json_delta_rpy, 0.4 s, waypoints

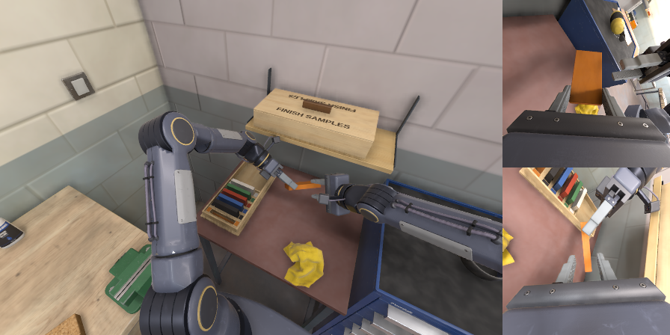R 527 63 247, 45 64 -63, 53 37 76, 40. L 542 150 206, 4 -84 -54, -62 -45 64, 57. Base. Camera 45 40 776, 62 34 -70, 48 -88 0

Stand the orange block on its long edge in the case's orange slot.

{"right": {"position": {"x": 14.2, "y": 22.5, "z": -19.2}, "rotation": {"roll": 0.1, "pitch": -0.2, "yaw": 0.0}}, "left": {"position": {"x": 0.1, "y": 0.0, "z": -0.1}, "rotation": {"roll": 0.0, "pitch": -0.1, "yaw": 0.0}, "grip": 0.43}, "base": {"forward": 0.0, "left": 0.1, "turn_left": 0.0}}
